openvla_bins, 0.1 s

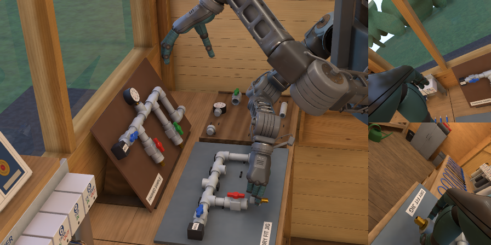R 223 229 1732, -9 86 50, -23 47 -85, 17, tips 15 24 124, 16 68 125, 7 45 63, -10 43 56. L 13 -176 1493, 5 88 47, 99 -9 6, 96, tips 15 12 123, 21 -106 124, 4 -106 125, -13 -107 122. Base. Camera 1107, -5 -88 -47

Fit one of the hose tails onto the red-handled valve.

128 129 128 128 128 128 6 128 128 128 128 128 128 128 128 128 128 128 128 128 128 128 128 128 128 255 128 128 128 128 128 128 128 128 128 128 128 128 128 128 128
